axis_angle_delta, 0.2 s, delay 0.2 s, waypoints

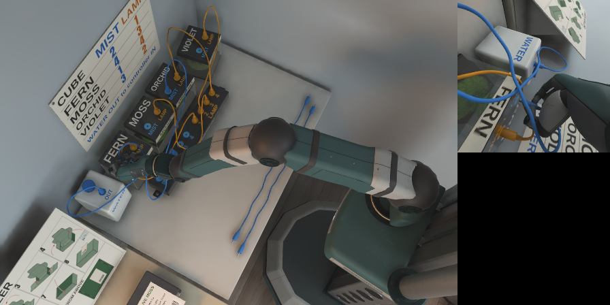R 765 268 164, 85 -26 -45, 31 95 5, 1, tips 18 34 106, 19 56 108, 7 45 62. Base. Camera 253 469 1361, 19 -31 -93, -83 -56 2

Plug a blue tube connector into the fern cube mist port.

position: 0.0 0.0 -0.8; rotation: 0.02 -0.65 0.76 0.1; gripper: 0.0; thumb: 0.1 0.6 -0.3; index: 0.1 -0.6 -0.3; middle: 0.0 0.0 0.0
base: 0.0 0.0 0.0
